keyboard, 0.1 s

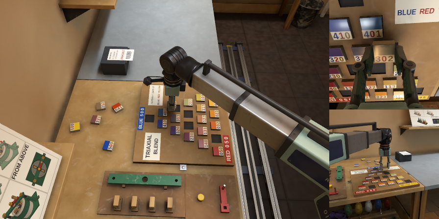R 30 783 626, 0 100 0, 5 0 100, 35. Base. Camera 842, 0 80 60, 100 0 0

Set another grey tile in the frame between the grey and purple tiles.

> d1 w1 x8
